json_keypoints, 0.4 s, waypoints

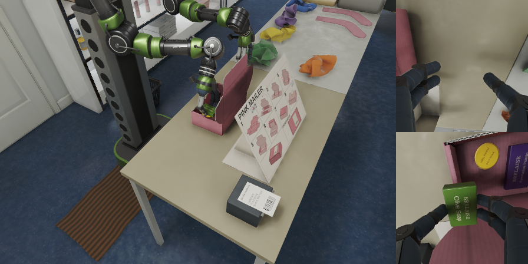R 516 -129 881, 12 -2 -99, 8 100 -1, 38, tips 0 -28 145, 12 27 147, -12 28 147. L 505 229 897, 11 0 -99, -2 100 0, 64, tips 0 41 146, 12 -39 147, -12 -40 147. Base. Camera 935 -807 1597, -40 56 -73, 84 54 -5
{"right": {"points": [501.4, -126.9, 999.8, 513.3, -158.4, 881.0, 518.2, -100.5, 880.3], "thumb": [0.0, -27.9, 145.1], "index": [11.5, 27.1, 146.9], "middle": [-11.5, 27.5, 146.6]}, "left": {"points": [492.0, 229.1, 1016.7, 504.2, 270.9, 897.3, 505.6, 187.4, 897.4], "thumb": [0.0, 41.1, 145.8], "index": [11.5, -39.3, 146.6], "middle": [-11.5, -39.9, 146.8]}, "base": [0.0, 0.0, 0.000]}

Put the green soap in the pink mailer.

{"right": {"points": [512.0, -55.4, 987.9, 533.1, -77.3, 869.7, 532.9, -33.7, 869.7], "thumb": [0.0, -17.8, 141.9], "index": [11.5, 17.1, 144.7], "middle": [-11.5, 18.7, 144.6]}, "left": {"points": [492.0, 229.4, 1016.6, 504.3, 271.4, 897.2, 505.7, 187.4, 897.4], "thumb": [0.0, 40.7, 145.9], "index": [11.5, -39.7, 146.6], "middle": [-11.5, -40.3, 146.9]}}
